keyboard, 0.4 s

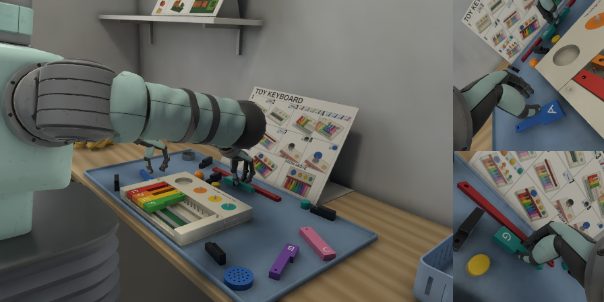R 60 437 1037, 0 100 0, 81 0 59, 9, tips 12 28 105, 17 49 106, 3 50 104. L -193 424 1080, 1 100 0, -78 0 -63, 25, tips 13 -20 104, 18 -58 105, 3 -58 106. Base. Camera 474, 1 32 95, 100 -4 0

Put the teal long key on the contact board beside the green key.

R> a35 r41 s34 q19 x9 middle 0 0 1
